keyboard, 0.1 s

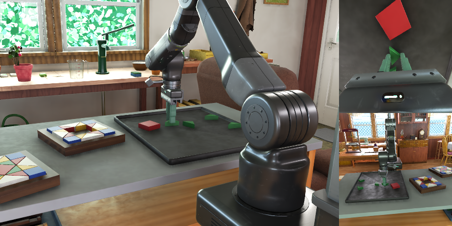R 14 378 1299, 0 100 0, -34 0 94, 28. Base. Camera 1278, 1 26 96, 100 -2 0

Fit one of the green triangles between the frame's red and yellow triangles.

> a4 r11 s2 q2 j1 x5
